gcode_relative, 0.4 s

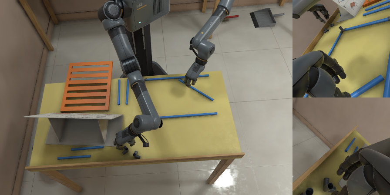R 606 -491 862, 0 1 -100, -40 -92 -1, 34, tips 17 21 124, 26 72 125, 6 72 125, -13 40 67. L 482 21 847, 1 0 -100, -33 95 -1, 29, tips 17 -24 124, 26 -70 124, 6 -70 125, -13 -40 66. Base. Camera 1050 -575 2051, -45 23 -86, 55 83 -6

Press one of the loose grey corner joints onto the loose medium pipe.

T1 G91 G1 X0.0 Y0.0 Z0.0 A0.0 B0.0 C0.0 S34.7
T2 G91 G1 X-2.4 Y2.3 Z-0.3 A-0.1 B-0.1 C-1.0 S29.6
